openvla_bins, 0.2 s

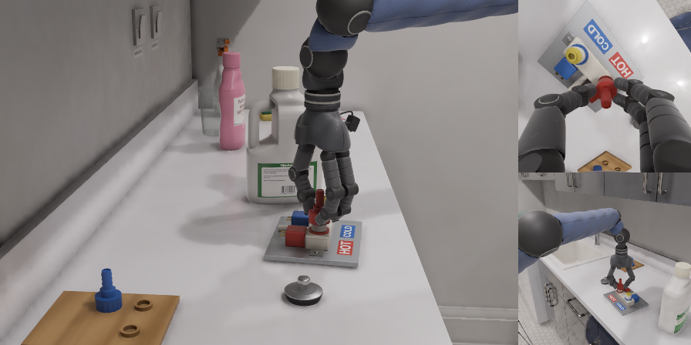R 104 62 1116, 0 95 30, 57 25 -79, 27, tips 0 -25 176, 15 25 178, -15 25 178. Base. Camera 469, 0 -96 -29

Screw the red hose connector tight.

129 128 128 128 198 150 20 128 128 128 128 128 128 128 128 128 128 128 128
